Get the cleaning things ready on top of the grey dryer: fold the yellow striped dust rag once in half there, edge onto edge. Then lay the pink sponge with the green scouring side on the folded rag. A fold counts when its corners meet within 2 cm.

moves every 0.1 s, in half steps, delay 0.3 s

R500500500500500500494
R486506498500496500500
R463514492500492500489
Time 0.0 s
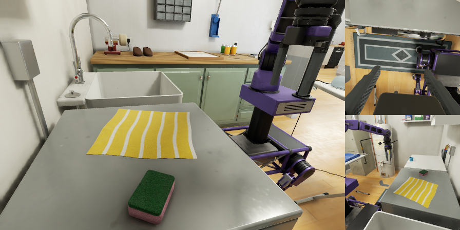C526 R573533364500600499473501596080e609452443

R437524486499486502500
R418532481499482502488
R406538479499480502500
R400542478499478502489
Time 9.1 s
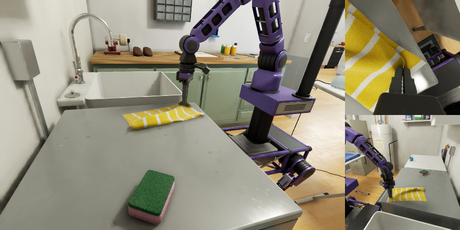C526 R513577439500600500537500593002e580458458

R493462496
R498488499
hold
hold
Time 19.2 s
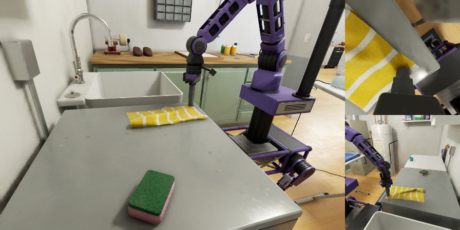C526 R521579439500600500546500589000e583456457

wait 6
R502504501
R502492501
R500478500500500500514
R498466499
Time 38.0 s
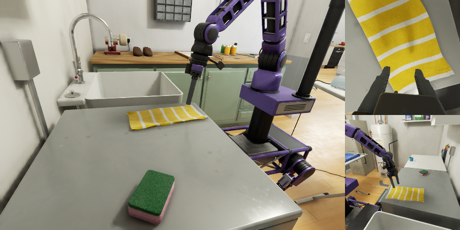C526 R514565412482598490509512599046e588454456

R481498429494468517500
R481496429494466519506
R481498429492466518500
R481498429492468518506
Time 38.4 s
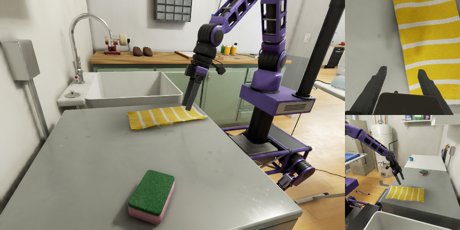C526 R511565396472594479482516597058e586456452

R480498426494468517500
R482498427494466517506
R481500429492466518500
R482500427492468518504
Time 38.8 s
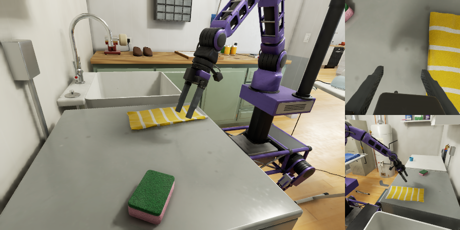C526 R507564380466588467456517588070e581460450

R482500427494468519500
R481502429494468519500
R481502429492468516500
R484502427492466516500
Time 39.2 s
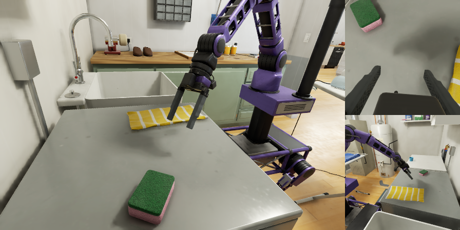C526 R503564363465582454434513574080e574466448

R484502427492466518500
R484502427494466519500
R482504427494466519500
R482506427492470516500
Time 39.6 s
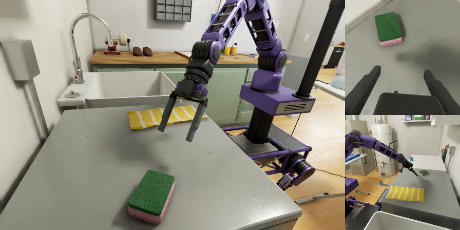C526 R499564348468574442416506554080e564477447

R484508434494480511500
R487508443496490505500
R492504466
R497502489499500502500
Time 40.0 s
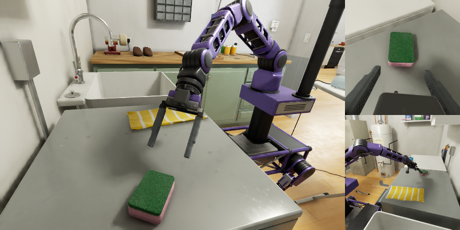C526 R495565332473568432406496533080e556492444

hold
hold
R492514487
R485528470500498500500
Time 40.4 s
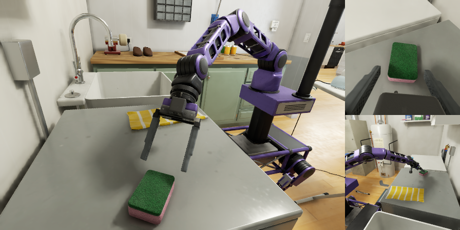C526 R494566326474567430405495530080e555496440

R484540459
R484540459
R487534464
R489526475500500500500
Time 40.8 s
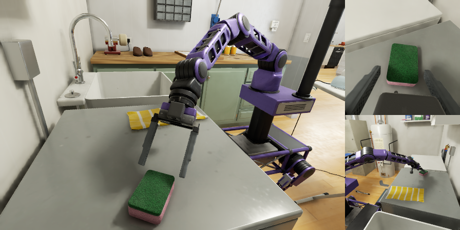C526 R492570321475567430405495530080e555505435

R494512487
R497504495
hold
R500500500500500500496
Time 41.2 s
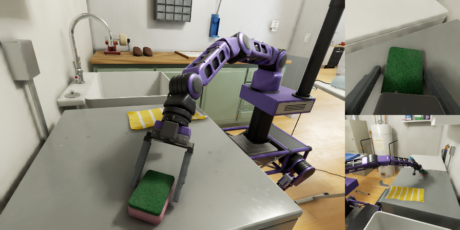C526 R490577314475567430405495529080e557518428

hold
R500500500500500500496
hold
R498500499500500500496
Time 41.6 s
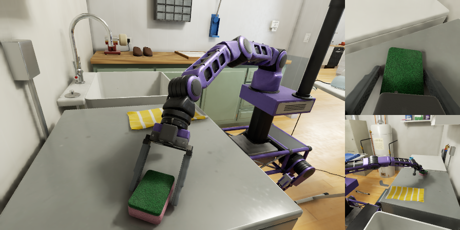C526 R490577314475567430405495529076e557518428

hold
R500500500500500500496
hold
R499500502500500500496
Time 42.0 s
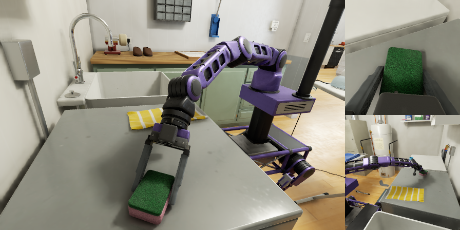C526 R489577314475567430405495529068e557519428

hold
R500500500500500500496
R501500498500500500506
R500500500500500500506
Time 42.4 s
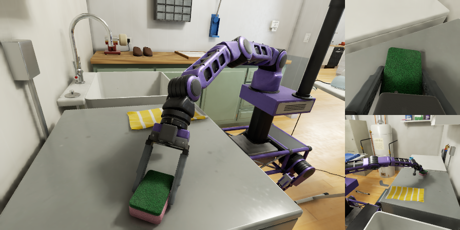C526 R489577314475567430404495529064e557518428

R500500500500500500506
R500502500500500500506
R501500503500500500506
R501486517500500500506
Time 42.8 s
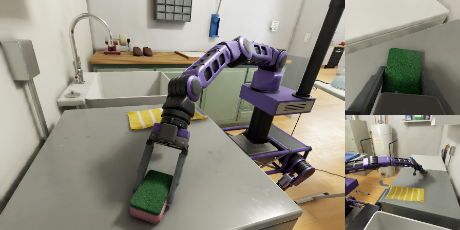C526 R489577314475567430405495529060e557518428

R501472534500500500506
R503464560500500500506
R507466582500500500506
R508470597501500498506
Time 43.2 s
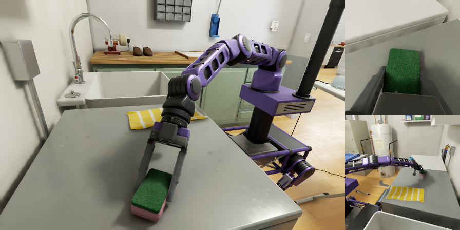C526 R489575317475567430405495529056e555511432

R510480602501498496506
R508486604501498496506
R508488604499498497506
R509492602499500497506
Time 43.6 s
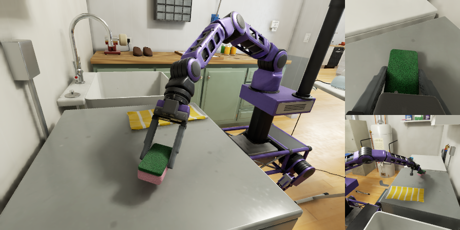C526 R490568335474567430405495530053e551492451

R506494603499500497506
R509496602501498498506
R508498604501498496506
R508500604499500496506
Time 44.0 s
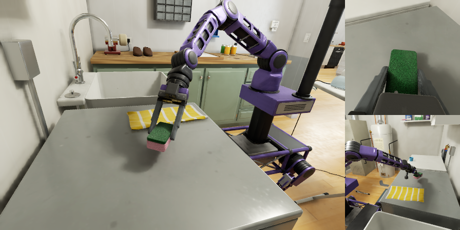C526 R492566358476567429405497530050e549483473

R506502603499500497506
R506506603499500497506
R507508601499500497506
R507512599499498497506
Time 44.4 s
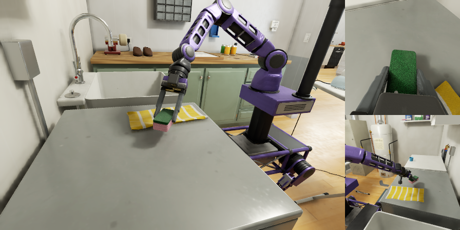C526 R493565381477567429405498530047e550480494

R506514590
R503516573501500498506
R505518550
R502512526500500500506
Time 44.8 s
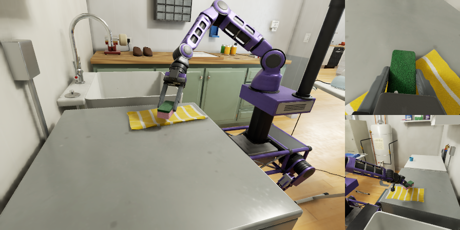C526 R494567404478567429404500529045e553483514

hold
R500500500500500500506
hold
R498502499500500500506
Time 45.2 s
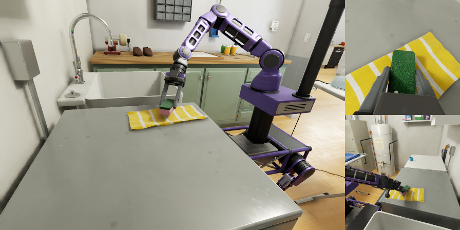C526 R495570413478567429404500529043e555485520

R498514499
R500526500500500500506
R500528500
R500522500500500500506
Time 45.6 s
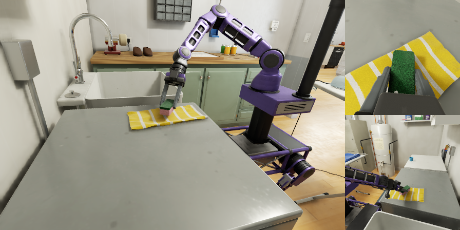C526 R494571413478567429404500529042e554485520

R500512500
R500504500502500501506
R499504502
R499504502500500500500
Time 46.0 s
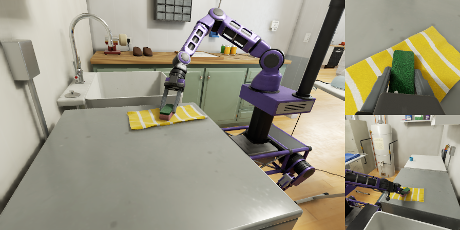C526 R494576413478567429404500529040e553488520

hold
R498504499500500500506
R498504499500500500528
R499504502
